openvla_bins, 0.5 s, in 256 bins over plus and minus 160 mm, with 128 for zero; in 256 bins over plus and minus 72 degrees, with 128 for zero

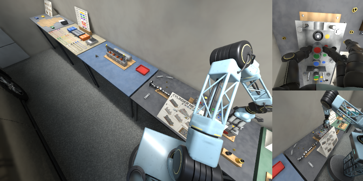R 798 244 823, 2 59 81, -66 61 -43, 29, tips 0 -28 176, 30 96 176, 0 24 178, -30 98 175. Base. Camera 938, 0 -57 -82

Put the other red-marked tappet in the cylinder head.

129 131 130 130 127 129 24 128 125 129 128 128 128 128 133 130 128 128 128 128 128 128
